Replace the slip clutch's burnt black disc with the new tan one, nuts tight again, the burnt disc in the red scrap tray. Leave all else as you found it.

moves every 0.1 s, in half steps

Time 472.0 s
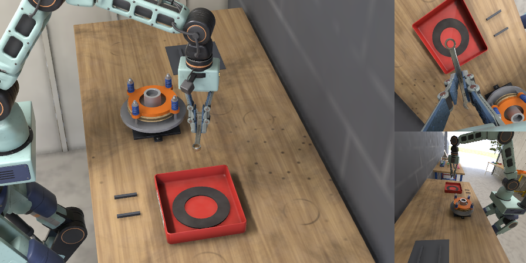C539 R498754576500600500400500509012e414669592

B525465499
B524467500
B522469500
B520471500
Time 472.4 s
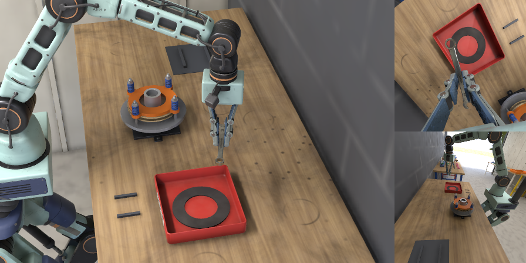C539 R512754563500600500400500509012e428669580

B518474500
B515479500
B512483499
B509488499
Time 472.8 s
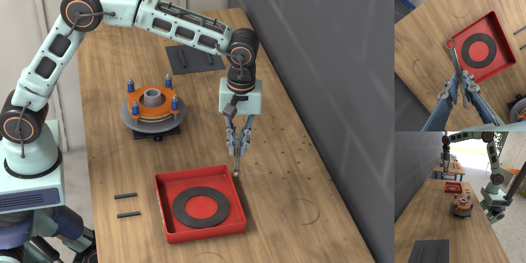C539 R520755554500600500400500509012e436669571

B505493500
hold
hold
hold
